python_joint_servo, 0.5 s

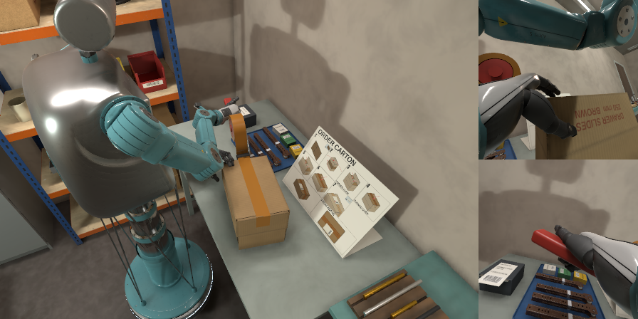R joints 37 -2 -71 72 145 59 -66, 531 107 1001, 52 42 -75, 85 -33 40, 0, tips 64 97 78, 21 41 76, 5 41 69. L joints 22 15 -77 67 24 40 34, 324 -114 951, 10 -93 -36, -58 24 -78, 75, tips 15 -2 125, 21 -92 126, 4 -92 125. Torso joints 470. Base. Camera -73 -821 1795, 40 60 -70, 82 -57 -2
right.servo_j([0.650, -0.042, -1.239, 1.262, 2.537, 1.029, -1.150])
right.gripper.move(0.000)
right.move_thumb(0.064, 0.097, 0.078)
right.move_index(0.021, 0.041, 0.076)
right.move_middle(0.005, 0.041, 0.069)
left.servo_j([0.377, 0.262, -1.340, 1.177, 0.412, 0.706, 0.595])
left.gripper.move(0.075)
left.move_thumb(0.015, -0.002, 0.125)
left.move_index(0.021, -0.092, 0.126)
left.move_middle(0.004, -0.092, 0.125)
torso.move(0.470)
base.move(0.000, 0.000, 0.000)

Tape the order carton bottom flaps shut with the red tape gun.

right.servo_j([0.637, -0.007, -1.243, 1.280, 2.570, 1.014, -1.187])
right.move_thumb(0.065, 0.096, 0.079)
right.move_index(0.023, 0.042, 0.069)
right.move_middle(0.006, 0.043, 0.061)
left.servo_j([0.376, 0.263, -1.342, 1.177, 0.417, 0.689, 0.600])
left.gripper.move(0.060)
left.move_index(0.021, -0.091, 0.126)
left.move_middle(0.002, -0.081, 0.124)
